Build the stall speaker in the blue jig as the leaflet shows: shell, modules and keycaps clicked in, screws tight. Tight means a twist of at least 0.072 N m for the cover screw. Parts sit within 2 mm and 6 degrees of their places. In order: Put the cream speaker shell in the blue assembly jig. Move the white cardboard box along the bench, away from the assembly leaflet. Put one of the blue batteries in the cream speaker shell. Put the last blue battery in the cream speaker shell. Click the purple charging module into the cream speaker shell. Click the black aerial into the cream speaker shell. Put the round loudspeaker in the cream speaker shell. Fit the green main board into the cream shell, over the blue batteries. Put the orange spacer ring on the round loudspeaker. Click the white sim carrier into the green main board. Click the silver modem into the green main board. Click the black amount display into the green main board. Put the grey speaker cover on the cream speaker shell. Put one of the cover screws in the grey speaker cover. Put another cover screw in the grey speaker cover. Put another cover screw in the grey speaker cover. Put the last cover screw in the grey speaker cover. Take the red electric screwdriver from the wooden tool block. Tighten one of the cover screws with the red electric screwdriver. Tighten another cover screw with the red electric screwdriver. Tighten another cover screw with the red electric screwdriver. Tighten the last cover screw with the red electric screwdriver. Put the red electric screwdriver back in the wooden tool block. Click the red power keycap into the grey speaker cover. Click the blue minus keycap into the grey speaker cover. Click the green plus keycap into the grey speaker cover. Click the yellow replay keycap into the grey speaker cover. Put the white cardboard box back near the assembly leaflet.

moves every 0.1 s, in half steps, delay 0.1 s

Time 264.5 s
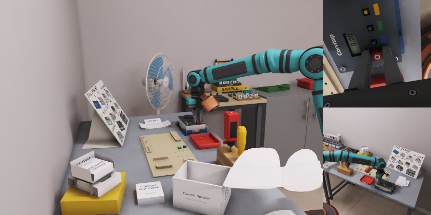C515 R547616601500600500598500520018

hold
R502498500
hold
R502486498
R502464496500502500500
R496444482500518500500
R487434458500544500500
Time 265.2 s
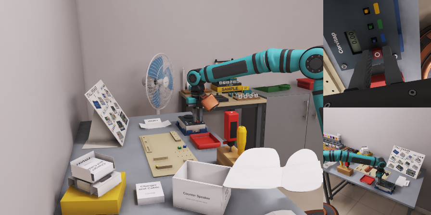C515 R547612600500600500598500518018

R476448427500574500500
R466474405500598500500
R460500391500612500500
R456516385500620500500
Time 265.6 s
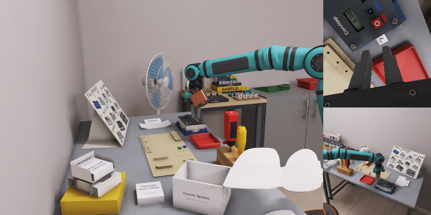C515 R543606590500600500598500480018

R456524383500622500503
R456524383500622502500
R459524381500622502500
R459526381500624502500
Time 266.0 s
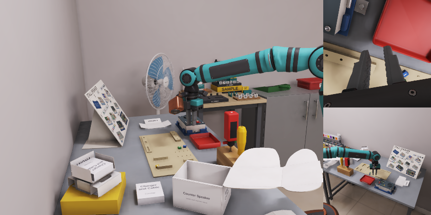C515 R536610572501600501565500424021

R458524385500620502500
R460524391498614502500
R468524407498596502503
R477530432500570502500
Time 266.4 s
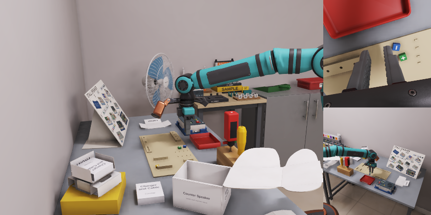C515 R528615552500600500499500400024

R487528458500544502500
R494520478
hold
hold
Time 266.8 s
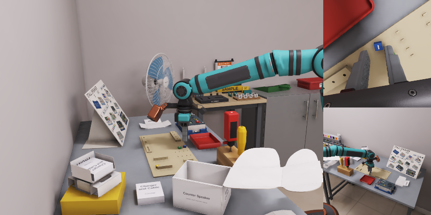C515 R526619547500600500480500402024

R502498498500500500500
hold
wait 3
R502514498500502500500
R502530498500504500500
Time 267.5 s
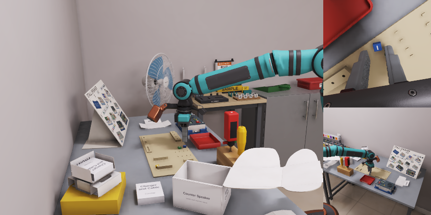C515 R526619547500600500480500402024

R500544498
R502544498
R502530500
hold
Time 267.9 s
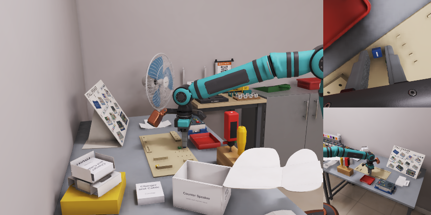C515 R526626547500600500479500402024

hold
R502500498500500500476
hold
hold
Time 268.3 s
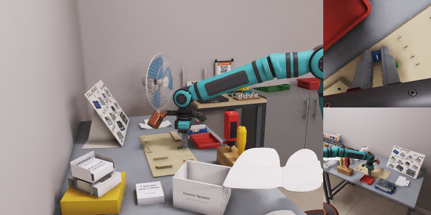C515 R526627547500600500479500402013

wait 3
R506476510500506500500
R511456526500516500500
R525446567500538500500
R538450605500560500500
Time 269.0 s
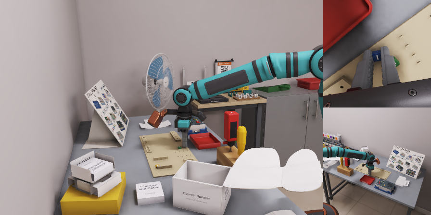C515 R527625548500600500476500403013

R549456639500578500500
R557460655502588500500
R561460663502592500500
R563462663502594498500
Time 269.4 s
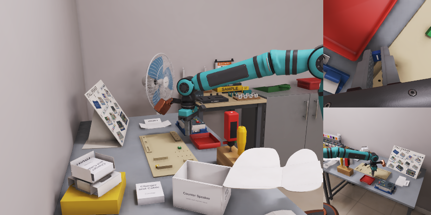C515 R533618567500600499442499418013

R559464659502592498500
R555466651502586498500
R547470625502572498500
R536476597502554500500
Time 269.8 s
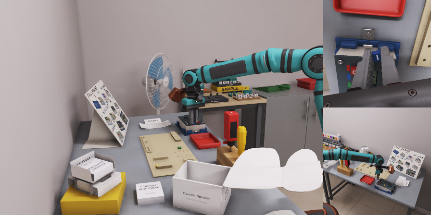C515 R541612592500600499410499456013

R523484559502534500500
R513490528
hold
R504496502
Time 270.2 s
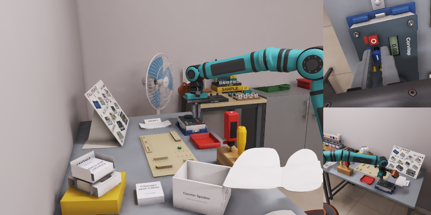C515 R546610605500600500402499479013

hold
hold
R502512500
R502528500
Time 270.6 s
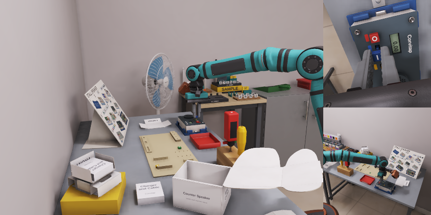C515 R546610605500600500402500480013

R502534500
R502530500
R502518498
hold
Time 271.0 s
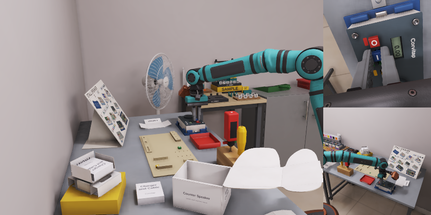C515 R546614605499600500402499480013

R502508500
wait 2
R502506500
R502512500
R502516500
R502518500
R502512500500500498500
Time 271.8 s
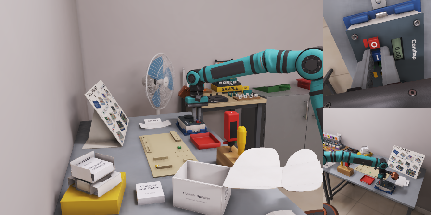C515 R546615605499600500402499480013

R502504500
R502500500
hold
hold
hold
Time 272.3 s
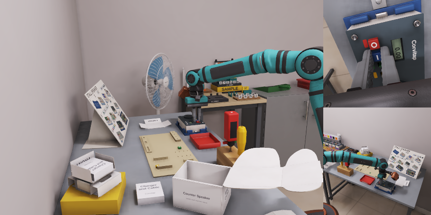C515 R546615605500600500402500480013

R502500500502500500510
R502500500502500500506
hold
hold
hold
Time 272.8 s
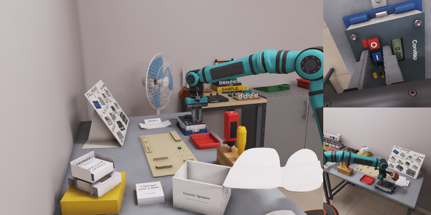C515 R546616605500600500402500480019

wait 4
R502496498
hold
hold
R502472498
R498450492
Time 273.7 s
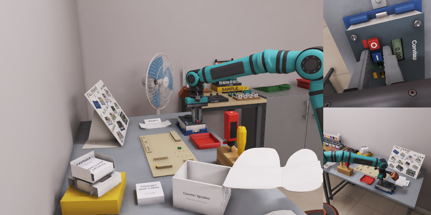C515 R546615605500600500402500480019

R485442460
R468454419
R453480381500498500500
R441500359500496500500
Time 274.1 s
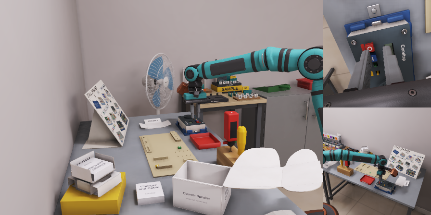C515 R542608596500600501402500480019

R437516349
R433522343498496500500
R433524341498496502500
R433524341498496502503
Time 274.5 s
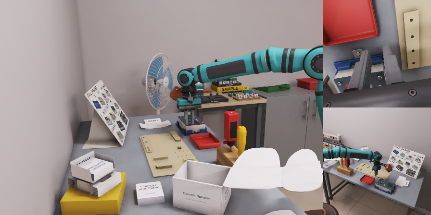C515 R531611572501600501403501477019

R437522347500496502500
R441524357500496500505
R454528387
R468532421
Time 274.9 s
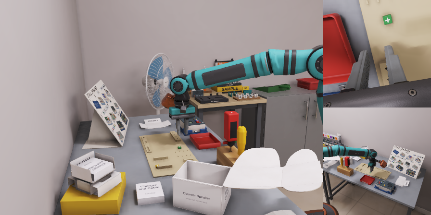C515 R523615551500600501403501475024

R485526458
R494514480498500502500
hold
hold
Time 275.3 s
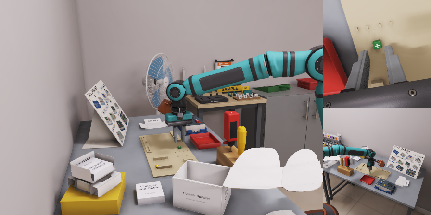C515 R520619544500600500403500475024

hold
hold
R502514500500498500500
R502530500500496500500
R502544500
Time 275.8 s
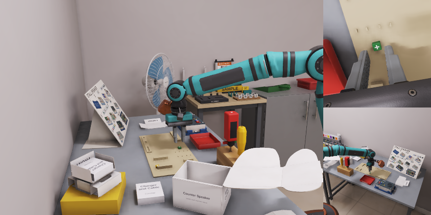C515 R520620544500600500403500475024

R502542498500496500500
R502530498
hold
hold
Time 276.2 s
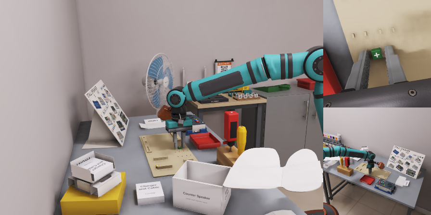C515 R519626544500600500404500473024

R502500500500500500476
hold
hold
hold
hold
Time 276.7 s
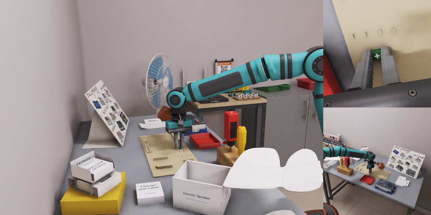C515 R519627544500600500404500473014

hold
R506474504
R510452516
R523440553500502502500
R538444591500504502500
R551456627500504500500
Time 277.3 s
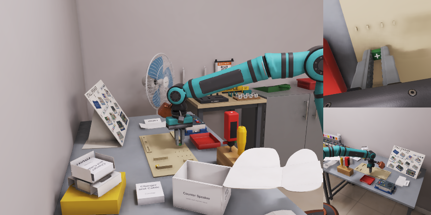C515 R521621548500600500404500473014

R559464647500504500500
R563468655502504500500
R565472659502506500500
R565472659502506500500
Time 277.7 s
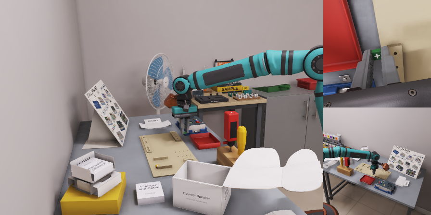C515 R528616568500600499403499475014

R565474659502506498500
R563474655
R559476645502504498500
R549478619502504500500
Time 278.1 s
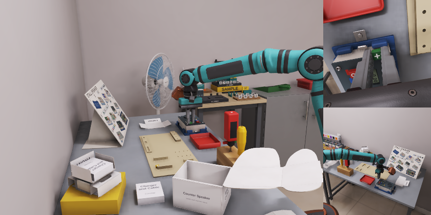C515 R538612593500600499402500478014

R538484591
R525488555
hold
hold
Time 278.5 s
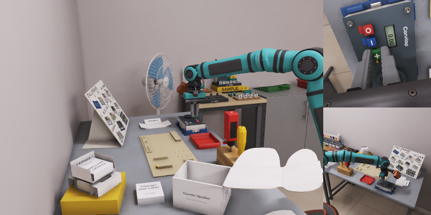C515 R544610610500600500402500480014

hold
R502498500
hold
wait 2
R502512498
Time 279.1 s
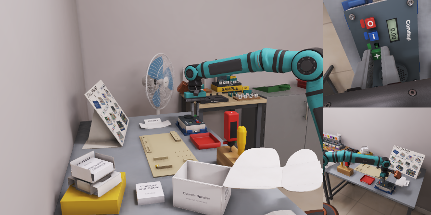C515 R545609611500600500402500480014

R504526496
R504534496
R502530498
R502518498
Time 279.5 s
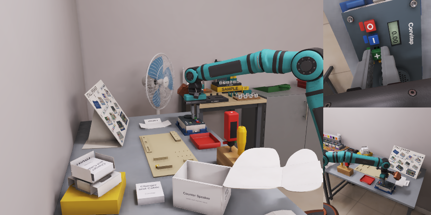C515 R545614611500600500402500480014

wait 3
R502506500
R502510500
R502516500
R502518498
R502512498
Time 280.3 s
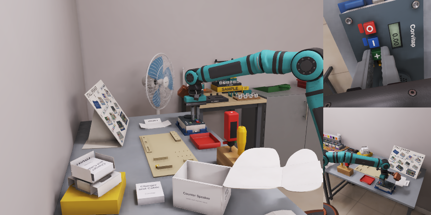C515 R545615611500600500402500480014

R502502498
R502500498
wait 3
R502500500500500500510
R502500500500500500505
hold
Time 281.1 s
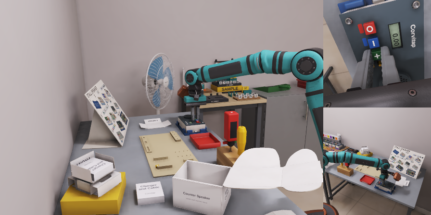C515 R545615611500600500402500480023

hold
hold
R502496498
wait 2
R502474498
R500452492
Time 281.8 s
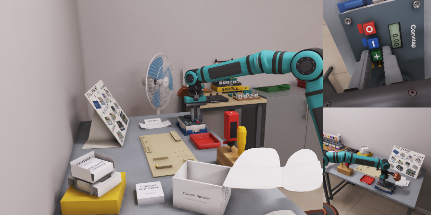C515 R545616611500600500402500480019

R485442462
R470450425
R450472389
R439492365
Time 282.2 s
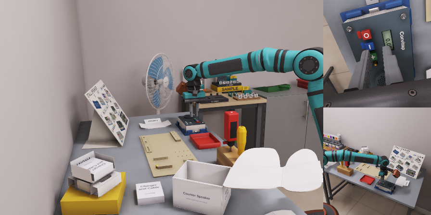C515 R541608602500600500402500480019

R433506353
R433514347498498500500
R433514347
R433514345498498502503
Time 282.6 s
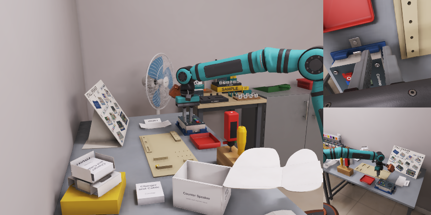C515 R530609579500600500402501479019

R431516344
R431516344
R431516344500498500500
R431518344
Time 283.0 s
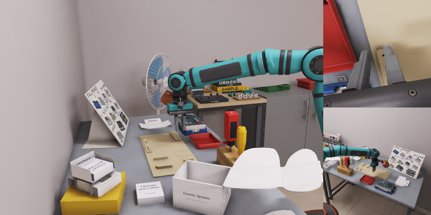C515 R520612557500600500402500479022

R431518344
R431516344
R431516344498498502500
R431514346
